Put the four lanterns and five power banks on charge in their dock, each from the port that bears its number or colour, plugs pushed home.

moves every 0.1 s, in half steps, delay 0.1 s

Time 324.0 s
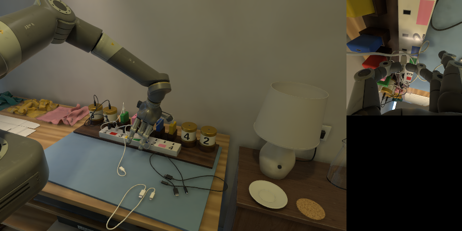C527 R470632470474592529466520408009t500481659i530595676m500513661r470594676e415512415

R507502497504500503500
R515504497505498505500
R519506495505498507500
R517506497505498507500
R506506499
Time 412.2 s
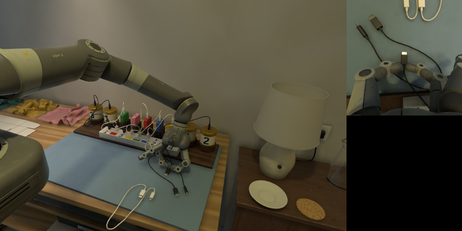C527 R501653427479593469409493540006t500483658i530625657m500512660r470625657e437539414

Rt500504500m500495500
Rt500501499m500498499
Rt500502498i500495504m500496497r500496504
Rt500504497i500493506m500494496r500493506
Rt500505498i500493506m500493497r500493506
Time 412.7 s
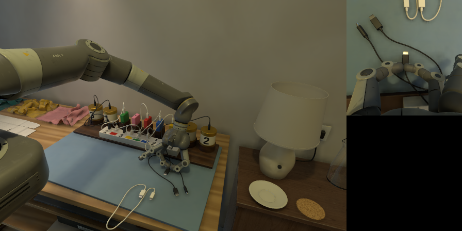C527 R501653427479593469409493540000t500486658i530623659m500507659r470623658e437539414

Rt500505498i500492506m500494497r500494505
Ri500492506m500493497r500493505
Rt500505497i500492506m500492496r500493505
Ri500492505
Rt500506497i500493504m500491495r500492505
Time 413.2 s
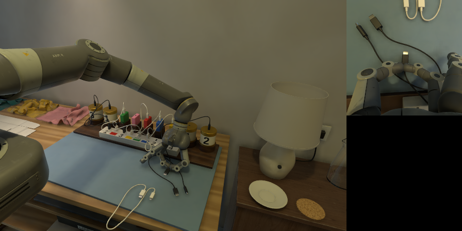C527 R501653428479593470409492540000t500488657i530611668m500506659r470615665e436539414

Rt500504497i500498501m500494496r500495503
Rt500498499i500509494m500503499r500502498
Rt500491501i500515490m500513501r500510493
Rt500489502i500515489m500515502r500510492
Rt500491501i500510492r500509493
Rr500504497
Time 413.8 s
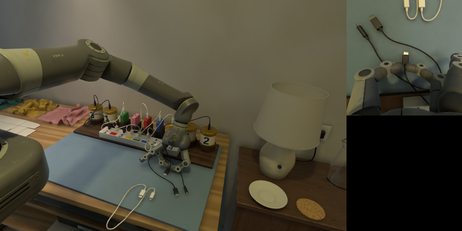C527 R501653427479593470409492540011t500482658i530620661m500516659r470621660e437539414

Ri500503497m500502500
hold
hold
Ri500503497
hold
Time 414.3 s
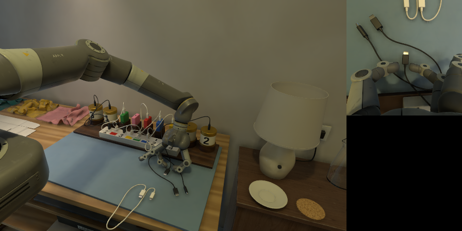C527 R501653427479593469409493540022t500476658i530622659m500521660r470625657e437539414

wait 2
R498502502491500504500
R495506503482500509500
R495508503478500510500
R498506502478500510500
hold
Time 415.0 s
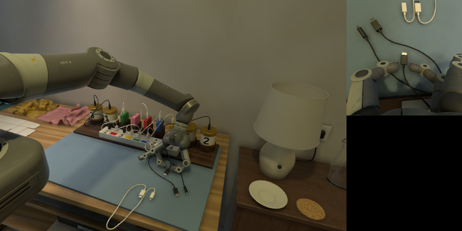C527 R500654428474587457409493541022t500476658i530622659m500521660r470625657e443544412

R500502500
R498502500500500500500
hold
hold
hold
Rr500500499
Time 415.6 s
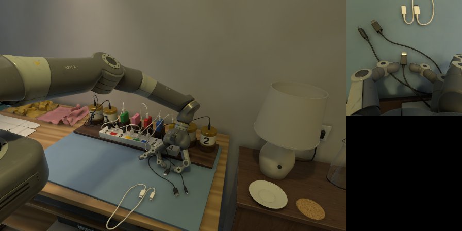C527 R500654428473585454409493541021t500477658i530622659m500521660r470625657e448548410

hold
hold
Rt500505501i500503498m500495500r500501500
Rr500500501
Rt500505500m500495500
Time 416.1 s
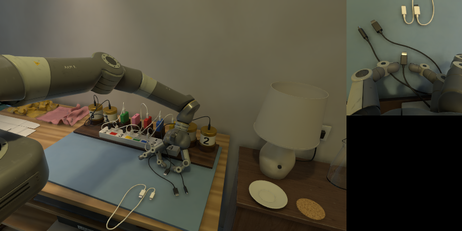C527 R500654428473585454409493541018t500478658i530623658m500519660r470626655e448547410

Rt500504500m500495500
Rt500504500m500495500
Rm500495500
Rt500500499m500497499
Rt500502497i500496503m500494496r500497502
Rt500502498i500494505m500495497r500496504
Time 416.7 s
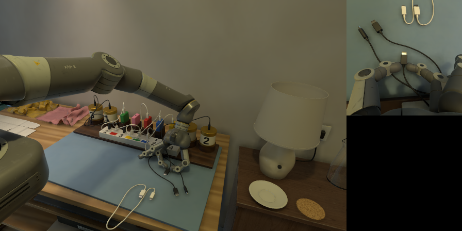C527 R500654428473585454409493541009t500481659i530625657m500514661r470625657e448547410

Rt500504498i500494505m500494497r500495504
Rt500505498i500495504m500493497r500493506
Ri500494505r500493506
Rt500506498i500493505m500492496r500492506
Rt500506497i500493505m500491495
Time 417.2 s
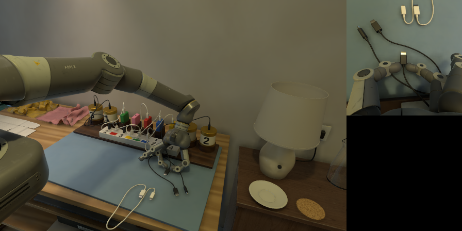C527 R499654428472585455409492541009t500481658i530617663m500514661r470622659e448547410

Ri500493505m500490495r500492506
R500500498t500507496i500494504m500489494r500492506
R500492498i500494504m500488494
R500482498
R500470500t500508496i500496502m500487493r500492506
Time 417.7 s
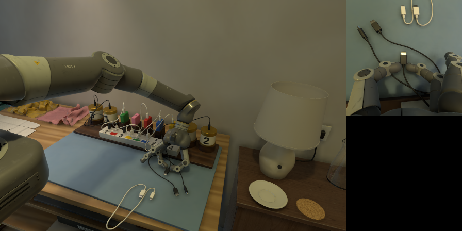C527 R499653428472585455409491541009t500481658i530607670m500514661r470617663e447547410

R500460500i500495502m500488493r500492505
R500460500t500505498i500495503m500492496r500492505
R500468500t500505497i500493503r500492505
R500476500r500492505
R500484500r500492504
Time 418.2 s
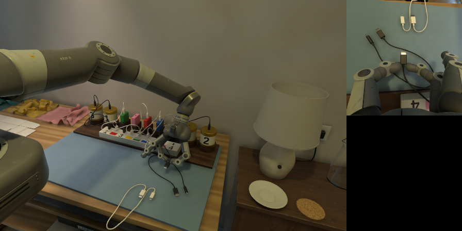C527 R499644428473585455409493541009t500481659i530599674m500513661r470606671e444540412

R500490500
Ri500499501r500495502
hold
hold
R498482502502498502500
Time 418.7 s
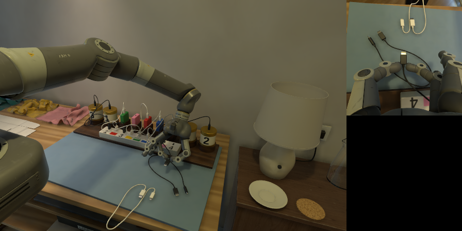C527 R499641428473585455409493541009t500481658i530595676m500514661r470596675e444538412

R497460506505492505500
R495436507511488506500
R492420509515484509500t500506497m500491495r500499501
R492410509518478511500m500490494
R492410511520474512500t500508496m500488494
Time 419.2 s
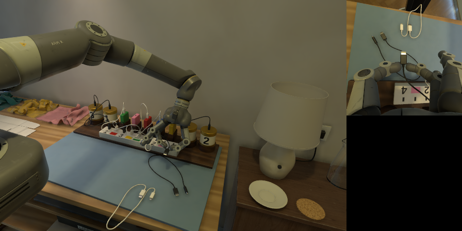C527 R498626430472587460406483529009t500481658i530595677m500514661r470596676e440527413

R487416514520474512500m500487493
R482424521520474512500t500509495m500486492e472444495
R476436530521474510500t500510494m500484490e472452495
R469450539521474510500
R465466547521472510500
